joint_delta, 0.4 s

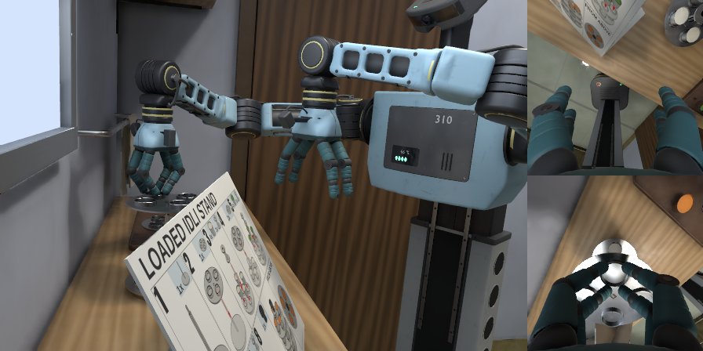R joints 82 44 -63 68 -104 107 16, 571 -331 196, 0 0 -100, -100 -8 0, 16, tips 20 -16 129, 19 16 130, -19 12 128, -19 -12 129. L joints 104 6 -85 87 -76 97 -8, 408 -58 246, 0 0 -100, 0 -100 0, 112, tips 19 66 131, 19 -66 131, -19 -66 131, -19 66 131. Torso joints 666. Base. Camera 1002 455 386, -67 -72 -17, -74 67 7

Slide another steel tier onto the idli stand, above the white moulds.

R488504497506500487488485t498516493i500472485m500478487r500523487 B500500500
